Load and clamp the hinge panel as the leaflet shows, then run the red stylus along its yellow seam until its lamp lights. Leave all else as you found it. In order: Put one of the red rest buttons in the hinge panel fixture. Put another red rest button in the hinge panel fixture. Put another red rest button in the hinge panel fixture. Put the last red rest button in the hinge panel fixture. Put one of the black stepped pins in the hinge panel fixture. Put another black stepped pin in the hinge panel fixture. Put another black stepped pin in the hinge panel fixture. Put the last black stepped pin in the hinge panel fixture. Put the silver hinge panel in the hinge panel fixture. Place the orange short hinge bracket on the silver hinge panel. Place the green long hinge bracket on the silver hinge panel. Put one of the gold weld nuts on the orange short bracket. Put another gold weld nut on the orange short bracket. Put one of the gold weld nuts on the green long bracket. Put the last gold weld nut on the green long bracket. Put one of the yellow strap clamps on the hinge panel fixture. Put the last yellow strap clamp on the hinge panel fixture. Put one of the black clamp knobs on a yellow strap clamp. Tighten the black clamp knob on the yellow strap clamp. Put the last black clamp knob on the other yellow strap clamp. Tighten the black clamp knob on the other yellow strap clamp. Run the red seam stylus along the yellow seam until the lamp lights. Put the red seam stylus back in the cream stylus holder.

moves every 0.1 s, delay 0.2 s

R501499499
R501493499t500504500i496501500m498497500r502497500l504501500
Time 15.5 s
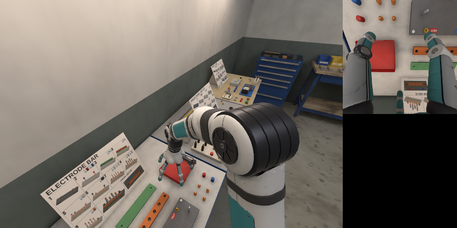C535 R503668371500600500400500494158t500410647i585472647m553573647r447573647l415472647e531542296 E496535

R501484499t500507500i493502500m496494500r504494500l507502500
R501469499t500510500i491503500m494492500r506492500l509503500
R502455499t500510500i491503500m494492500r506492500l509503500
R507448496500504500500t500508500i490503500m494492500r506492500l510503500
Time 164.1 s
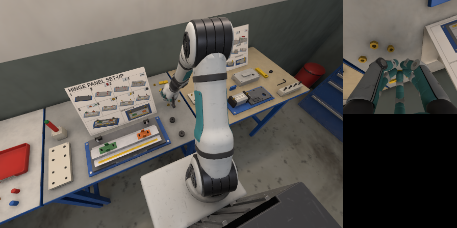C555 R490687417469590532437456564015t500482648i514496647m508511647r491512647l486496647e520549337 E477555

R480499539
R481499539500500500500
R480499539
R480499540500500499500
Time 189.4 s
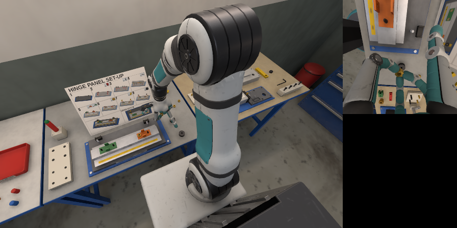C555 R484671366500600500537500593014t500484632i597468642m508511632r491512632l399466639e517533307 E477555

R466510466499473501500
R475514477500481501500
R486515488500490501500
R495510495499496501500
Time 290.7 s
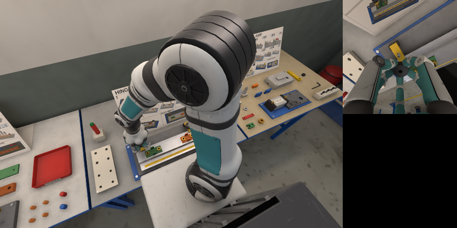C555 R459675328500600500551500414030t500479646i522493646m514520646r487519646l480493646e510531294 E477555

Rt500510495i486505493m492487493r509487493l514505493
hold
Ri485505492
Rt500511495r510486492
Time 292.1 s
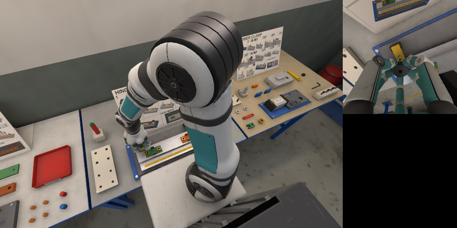C555 R459678330500600500558500419031t500478646i522493646m514520646r486519647l479493646e507532296 E477555

R501508501
R501509499
R501508499
R501505500
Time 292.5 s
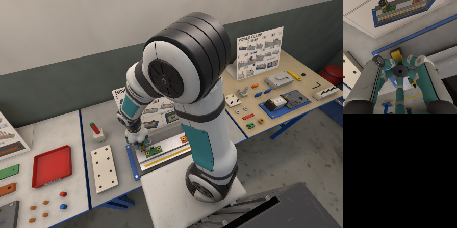C555 R459681333500600500558500419031t500478646i522493646m514520646r486519647l479493646e505534299 E477555

hold
Rt500513494i483507491m490485491r510485491l517505491
Rt500514492i481508489m489483489r512483489l519506489
R501501499500504500500t500516492i479508488m488482488r513481488l521506488
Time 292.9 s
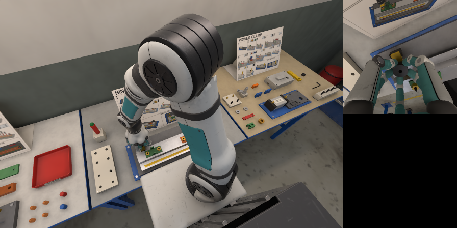C555 R459683333500600500558500419030t500478646i522493646m514520646r487519646l479493646e503535300 E477555

R501501500500522500500
R501501500500541500500t500515492m487482488
R501501500500551500500
R501501500500553500500
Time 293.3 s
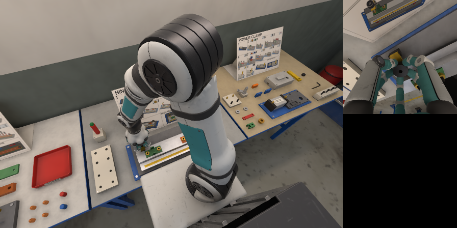C555 R459683333500600500540500408030t500478646i522493646m515520646r487519646l480493646e503535300 E477555

R501500500500553500500
R501500501500554500500
R501501501500554500500
R501500501501553500500
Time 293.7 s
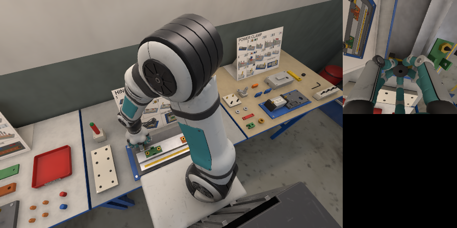C555 R459683333500600500465500406030t500478646i522493646m515520646r487519646l480493646e503535301 E477555

R501500501501553500500
R501500501500554500500
R501500501500554501500
R501500501500553501500
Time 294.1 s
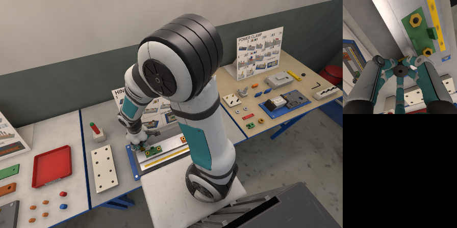C555 R459683333501600500409501458030t500478646i522492646m515519646r487519646l480493646e503535301 E477555

R501500501500553500500
R501500501500554500500
R502500501501554500500
R502500501501553500500
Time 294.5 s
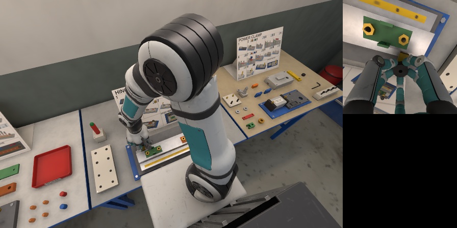C555 R459683333500600500406501534030t500478646i522492646m515519646r487519646l480493646e503535301 E477555

R502500500500553500500i479509487r511481488l520505489
R502500500500554500500
R502500500500554500500
R502500500500553500500
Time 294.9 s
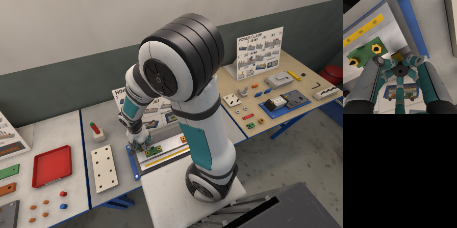C555 R460683333500600500457500590030t500478646i522492646m515519646r487518646l480493646e503535301 E477555

R502500500500553500500
R502500500500554500500
R502500500501554500500
R502500500501553500500
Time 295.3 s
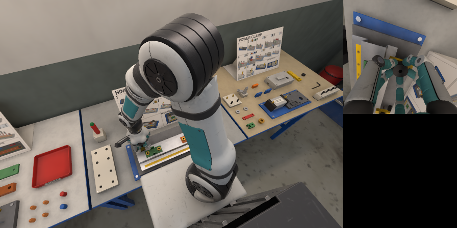C555 R459683333500600500533500594030t500478646i522492646m514519645r487518646l480493646e503535301 E477555

R502500500500553500500
R502500500500554500500
R501500500500554500500t500514493i481509489m489484490r511484490l518506490
R501500500500553500500t500507497i491504496m495493496r505493496l509503496
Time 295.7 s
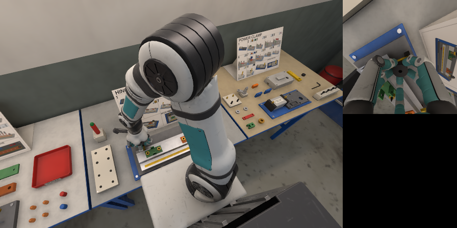C555 R459683333500600500590500544030t500478646i522492646m514519645r486518646l480492646e503535301 E477555

R501500500500553500500t500499500i500499500m500499500r500499500l501500500
R502500500500540500500i501500500m501500500r499500500l500499500
R502500500500519500500t500499500i501500500m501500500l500499500
Rm500501500r500500499l500500499
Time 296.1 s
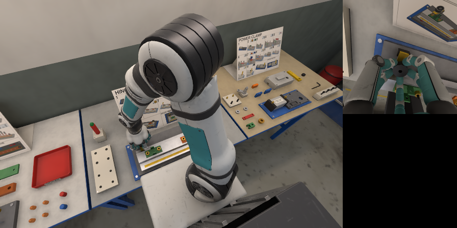C555 R459683333499600500595500469032t500476647i523492646m515520646r486519647l478492647e503535301 E477555

Rt500499499i501500499m501502499r499501499l499500499
Rt500498499i503500499m501503499r498502499l498499499
Rt500497500m501502500r498502500
R501500500500487500500t500498500i502500500m500500501r499501500
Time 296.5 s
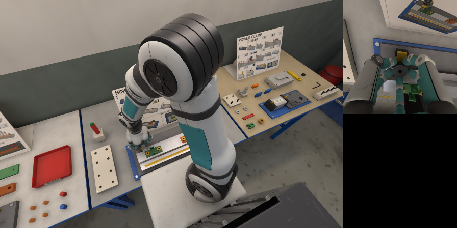C555 R459684333499600500592500461035t500475646i525491646m516521645r485520646l477492646e503535301 E477555

R501501501500465500500i500500501r500501501l498500501
R502501501500451500500
R502500500500447500500
R501500499500447500500r500501500l499500500
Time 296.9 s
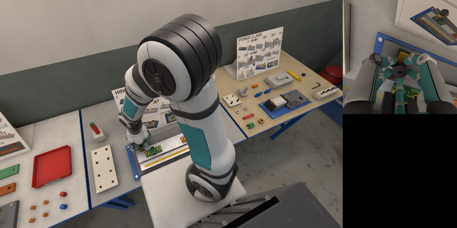C555 R459684333500600500600500493039t500473646i527491646m516522646r484522646l475491646e503535301 E477555

R501499500500447500500m500501500
R501499500500447501500
R501499500500447501500
R502499500500447500500
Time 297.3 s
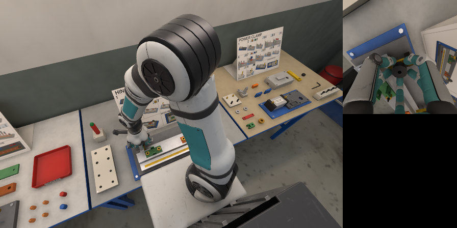C555 R459684333500600500575500566039t500473646i526491646m516522646r484523647l474491647e502535301 E477555

R501499500500446500500
R501500499500446500500
R501500499500447500500
R501499500500447500500
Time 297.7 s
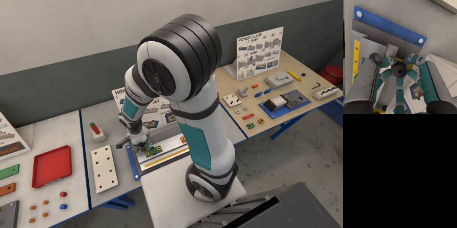C555 R459684333500600500505500600040t500473646i526491646m516523646r484523647l474491647e503535301 E477555

R501499500500447500500
R501499500500447500500
R501499499499447500500
R501499500499447500500
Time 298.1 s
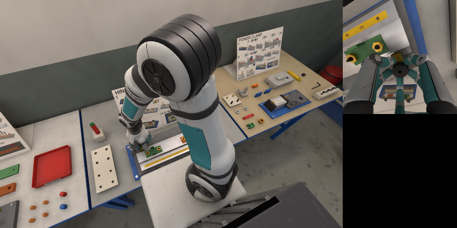C555 R459684333500600500433500574040t500473646i526491646m516523646r484523647l474491647e502535301 E477555

R502500500500446500500
R502500500500446500500
R501499499500447500500
R501499499500447500500
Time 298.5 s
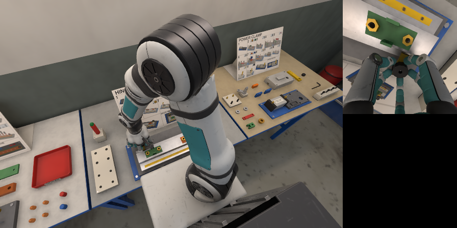C555 R459684333500600500400500504040t500473646i526491646m516523646r484523647l474491647e502535301 E477555

R501499499500447500500
R501499500500447501500
R501499500500447501500
R502499500500447500500
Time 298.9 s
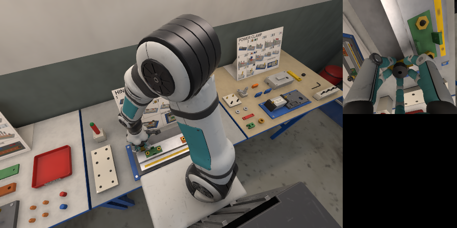C555 R459684333501600500426500432040t500473646i526491646m516523646r484523647l474491647e502535301 E477555

R501499500500446500500
R501499500500446500500
R501500499500447500500t500502500i498501500m499498500r501498500l503501500
R501500499500447500500t500504500i496501500m498497500r503496500l505502500
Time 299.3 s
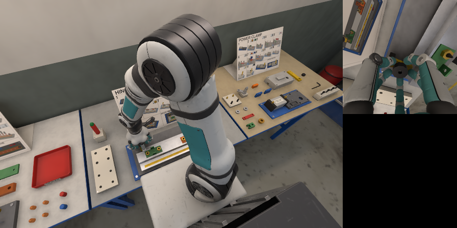C555 R459684333500600500497500400040t500473646i526491646m516523646r484523647l474491647e502535301 E477555

R501499500500460501500i496501500m498497500r503496500
R502499500500499501500t500504500i496501500m498497500r503496500l505502500
R502499500500535500500t500504500i495502500m501500500r500500499l500500499
R502499500500551500500t500503499i495502498m497496498r504495497l506502497
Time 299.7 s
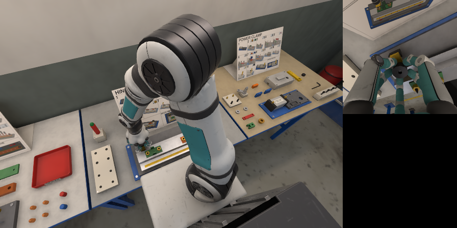C555 R459684333500600500555500417034t500476646i523492647m515521646r485520647l477492647e503535301 E477555

R501500500500554500500t500508495i488505493m492490493r509487492l515504492
R501499499500554500500t500513492i480507488m486483489r514480488l523506488
R501499499500553500500t500514492i479508487m486483488r514479487l523507487
R501498500500553500500
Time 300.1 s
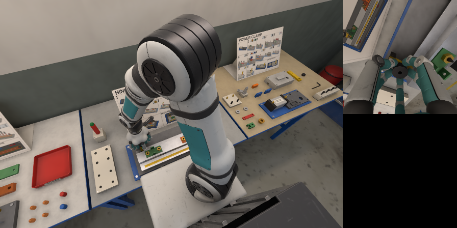C555 R459684333500600500485500401031t500478646i521493646m515519646r486520646l478493646e503535301 E477555

R501498500500554500500m486484489r513481488
R501498500500554500500
R501498500500553500500
R501498500500553500500
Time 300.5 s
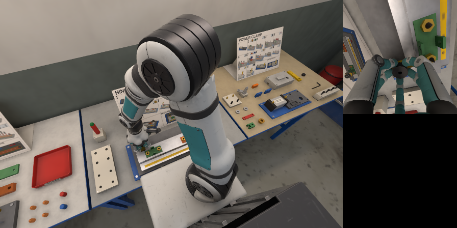C555 R459685333500600500419500441030t500478645i521492646m514519645r486519646l479493646e502535301 E477555

R501498500500554500500
R501498500500554500500
R501498500500553500500m485485489l522506488
R501498500500553500500
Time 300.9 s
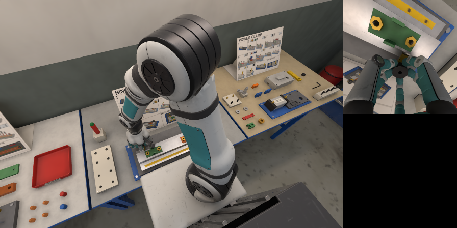C555 R459685333500600500401500516030t500478645i521492646m515519645r486519646l479493646e502535301 E477555

R501498501500553500500
R501498501500554500500
R501498501500554500500
R501498501500553500500
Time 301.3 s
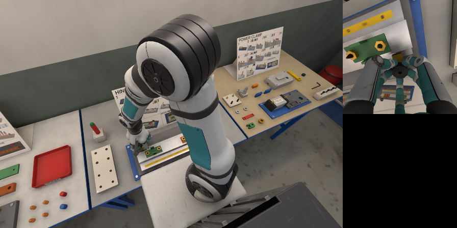C555 R459685333500600500441500581030t500478646i521492646m514519645r486519646l479492646e502535301 E477555

R501498501500553500500
R502498501500554500500
R502498501500554500500
R502498500500553500500i480509487m485486489r513482488
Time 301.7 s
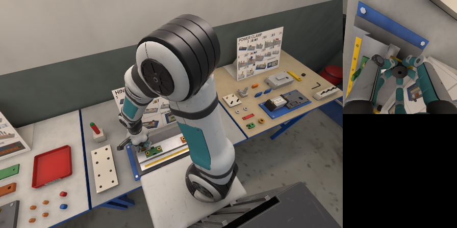C555 R459685333500600500517500599030t500477646i521492646m514518645r486518646l479492646e502535301 E477555

R502498500500553500500
R502498500501553500500
R502498500501553500500
R502498500500554500500t500512494i484507490m488489492r511485491l518506490
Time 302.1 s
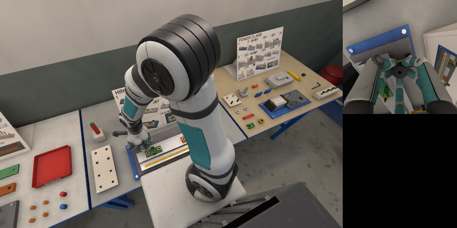C555 R459685333500600499582500557030t500477646i521493646m514519645r486518646l479492646e502535301 E477555

R502498500500554500500t500504498i493503497m495496497r504494497l507503497
R502498500500552500500t500499500i500499500m501500500r500500499l500499500
R502498500500535500500i501500500r500500499
R502498500501515500500t500499500m500501500r500500499l500500499
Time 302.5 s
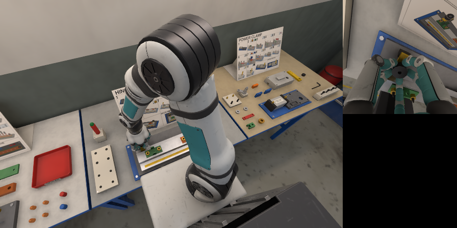C555 R459685333500600500598500482031t500477646i521492646m514519646r485519647l478492647e502535301 E477555

Ri501500500m500501500r500501500l500500499
R501499500500500500500t500499500i502500500m501502500r499501500l499500500
Rl500499500
Rm500501500
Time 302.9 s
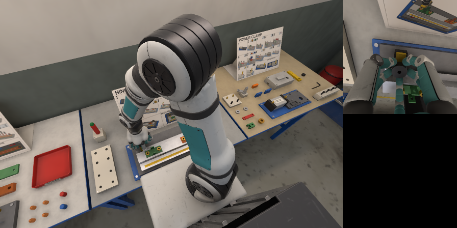C555 R459684333500600500592500461035t500475646i523492646m515520646r484520646l476491647e503535301 E477555

R501499499500498500500m499499500
R501499499500482500500
R501499500500462500500m500499500
R501499500500450500500t500499500i501500500m501501500r500501500l498501500
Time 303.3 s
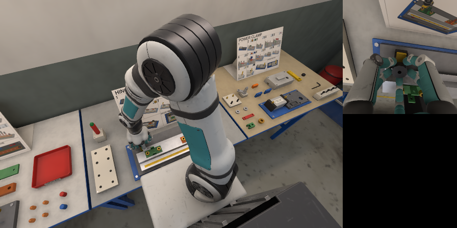C555 R459684333500600500593500465036t500474646i524492646m515521646r483521646l475490647e503535301 E477555

R502499499500447500500
R502499499500446500500t500499500i501500500
R501499500500446500500t500499500i501500500r500501500
R501499500499447500500m501501500
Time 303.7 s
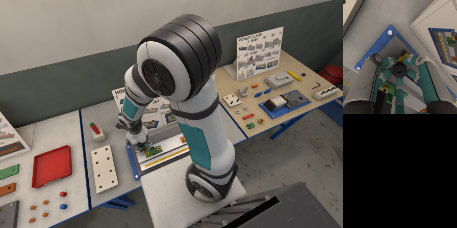C555 R459684333500600500593500536037t500473646i525492646m516521646r483522646l474491647e503535301 E477555

R501500500499447500500i501500500
R501500500500447501500
R501499500500447501500m500501500
R502499499500447500500m500500501
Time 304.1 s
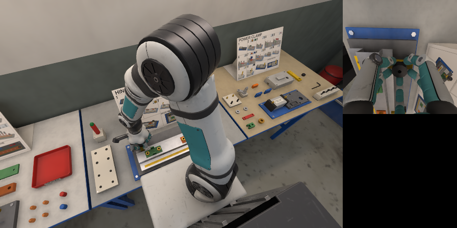C555 R459684333500600500540500592039t500473646i526492646m516522646r483522647l474491647e502535301 E477555

R501499499500447500500
R501499500500447500500
R501499500500446500500
R501499500500446500500
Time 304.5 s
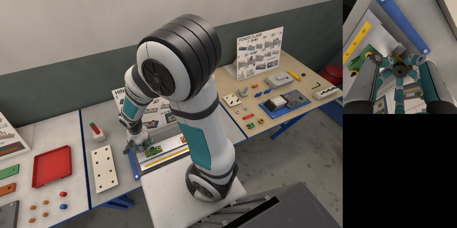C555 R459684333500600500463500593039t500473646i526492647m516523647r483522647l474491647e502535301 E477555

R501499499500447500500
R501499500500447500500
R501499500500447500500
R501500500500447500500
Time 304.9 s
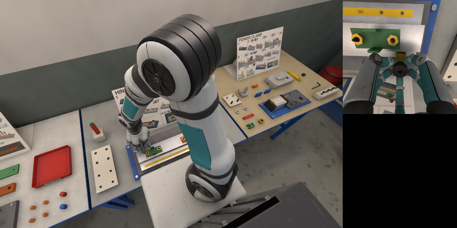C555 R459684333500600500408500539039t500473646i526492647m516522647r483522647l474491647e502535301 E477555

R502500499500447500500
R502499499500446500500
R501499500500446500500
R501499500500447500500
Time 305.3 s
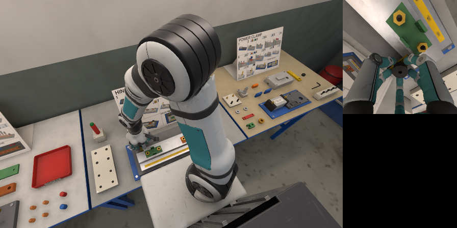C555 R459684333500600500407500462039t500473646i526492647m516522647r483522647l474491647e502535301 E477555

R501499500500447500500
R501499500500447500500
R501499500500447500500
R501499499500447500500
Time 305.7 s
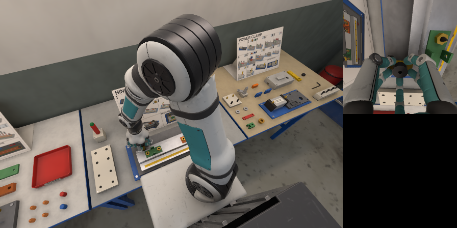C555 R459684333500600500462500408039t500473646i526492647m516522647r483522647l474491647e502535301 E477555

R501499499500447500500t500503501i497501500m498497500r502498500l504502500
R502499500500446500500t500504501i495501500m497496500r503496500l506502500
R502499500500466500500t500505500m497496500
R501500500500508500500t500506500i495501500m496495500r501500500l502501499
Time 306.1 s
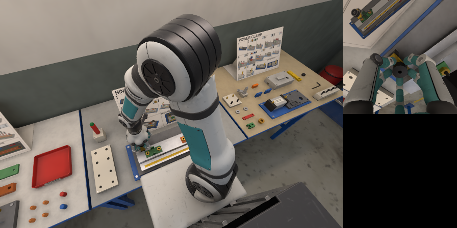C555 R459684333500600500539500408037t500474647i525492647m516521647r484522647l475492647e502535301 E477555

R501500499500540500500t500502499i499500499m499498499r502499499l503502498
R502500499500552501500t500506497i492503496m494492495r505492496l511504495
R502500499500554501500t500512493i484506491m488486490r510484491l519506491
R501499500500554500500t500517491i478509487m484481486r513479487l525507486
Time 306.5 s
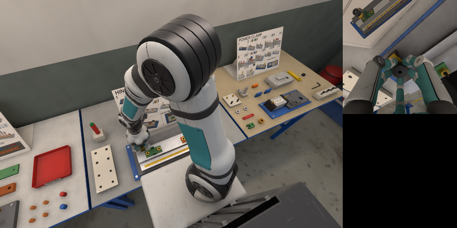C555 R459684333500600500522500402033t500477647i522492647m515519648r485521647l477492647e502535301 E477555

R501499500500554500500
R501499500500554500500i480508488
R501499500500553500500
R501498500500553500500
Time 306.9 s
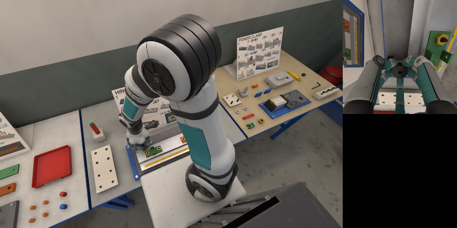C555 R459684333500600500445500416030t500478646i521493646m514518647r486520646l478492647e502535301 E477555

R501498500500554500500
R501499500500554500500
R501498500500553500500
R501498501500553500500
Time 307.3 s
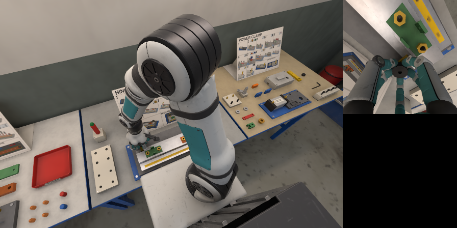C555 R459684333500600500402500481030t500478646i521493646m514518647r486520646l479492647e502535301 E477555

R501498501500553500500
R501498501500554500500i480509488m483482487r511480488l523507487
R501498501500554500500
R501498501500553500500
